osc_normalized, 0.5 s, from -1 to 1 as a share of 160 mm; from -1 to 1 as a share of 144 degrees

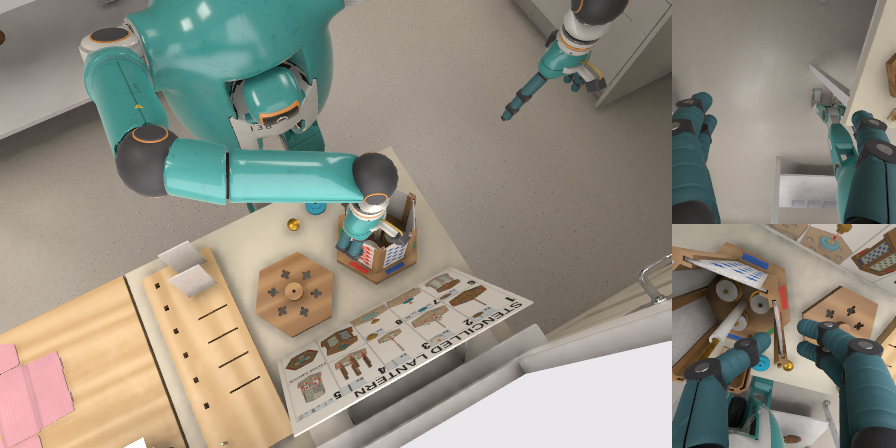R 475 13 1028, 0 -7 -100, 43 -90 6, 24, tips 0 -21 146, 12 20 147, -12 20 146. L 416 433 1107, 0 0 -100, 0 -100 0, 126, tips 0 75 145, 12 -74 147, -12 -74 147. Base. Camera 733 -149 1885, -33 15 -93, 47 88 -3

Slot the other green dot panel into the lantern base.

[-0.233, -0.665, 0.181, 0.015, 0.000, -0.253, 0.61, 0.000, 0.007, 0.000, 0.000, 0.000, 0.000, 0.000, 0.000, 0.000, 0.000, 0.000, 0.000, 0.000, 0.000, 0.000, -1.00, 0.000, 0.000, 0.000, 0.000, 0.000, 0.000, 0.000, 0.000, 0.000, 0.000, 0.000, 0.000]
